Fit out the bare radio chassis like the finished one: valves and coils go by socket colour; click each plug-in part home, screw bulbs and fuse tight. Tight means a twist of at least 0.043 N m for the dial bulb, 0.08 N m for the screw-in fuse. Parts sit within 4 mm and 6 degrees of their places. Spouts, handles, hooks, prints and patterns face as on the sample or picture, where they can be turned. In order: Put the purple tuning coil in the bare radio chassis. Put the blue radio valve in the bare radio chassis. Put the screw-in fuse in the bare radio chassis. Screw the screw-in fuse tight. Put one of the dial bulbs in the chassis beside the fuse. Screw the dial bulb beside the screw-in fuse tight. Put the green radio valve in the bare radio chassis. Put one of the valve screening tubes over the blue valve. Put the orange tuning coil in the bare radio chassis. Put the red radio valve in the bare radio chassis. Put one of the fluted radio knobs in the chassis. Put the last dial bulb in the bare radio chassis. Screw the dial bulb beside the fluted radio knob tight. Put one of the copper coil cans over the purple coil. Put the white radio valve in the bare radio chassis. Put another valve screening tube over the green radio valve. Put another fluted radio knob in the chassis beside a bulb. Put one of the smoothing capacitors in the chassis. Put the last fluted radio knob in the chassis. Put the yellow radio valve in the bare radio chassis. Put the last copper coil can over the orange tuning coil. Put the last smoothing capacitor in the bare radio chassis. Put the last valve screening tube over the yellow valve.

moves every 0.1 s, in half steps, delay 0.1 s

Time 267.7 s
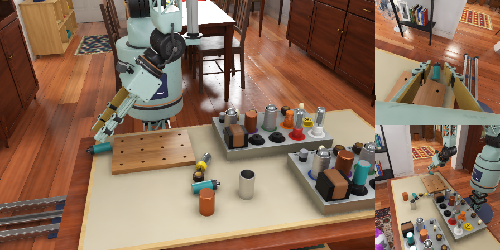C531 R430634464435572475464500593045e486456484

hold
hold
R499502502500498500500
hold
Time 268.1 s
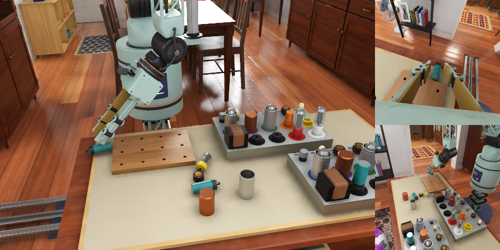C531 R431635465434571474464500593045e487457483

R500500500
hold
hold
R497512501500502500500
R496524500500504500500
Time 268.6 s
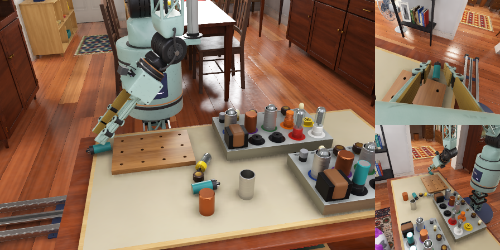C531 R430636465434571474463500593045e487458482

R497530498
R499526502
R501524503
R500524500
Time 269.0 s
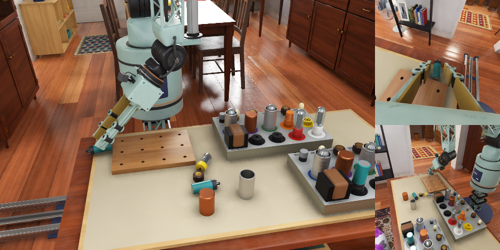C531 R430641465434571475465500594045e488464478

R500522500
R500518500
hold
hold
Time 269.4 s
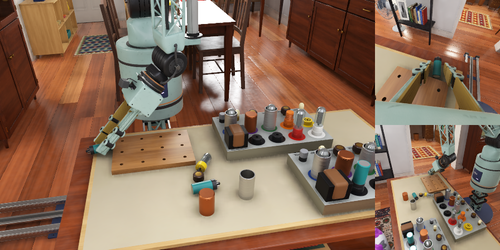C531 R430646465434571475465500594045e489469474

R500500500500500500500
R500502500500500500473
hold
hold
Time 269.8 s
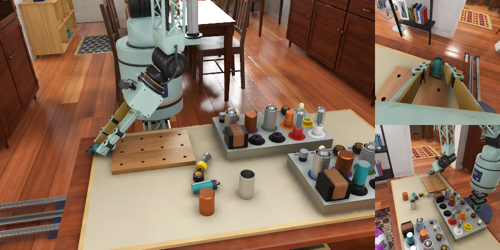C531 R430646465434571475465500594045e489469474

hold
hold
hold
hold
